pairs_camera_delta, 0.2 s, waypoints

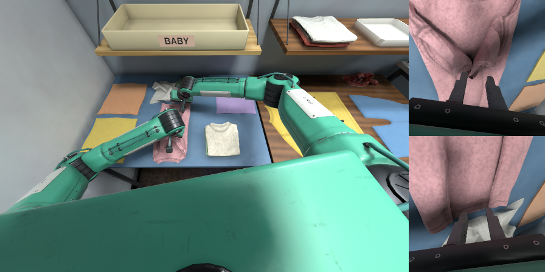R -163 -193 805, -44 14 89, -89 1 -45, 32. L -171 -13 670, -29 17 94, -94 -26 -24, 32. Base. Camera 645, 0 -50 -87

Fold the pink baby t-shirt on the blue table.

R: position x=+39 y=+20 z=-41 rotation rx=+2.9 ry=-0.4 rz=-12.8 | L: position x=-27 y=+4 z=-21 rotation rx=-5.7 ry=+10.0 rz=+9.2 | base forward=+0 left=+0 turn_left=+0.0
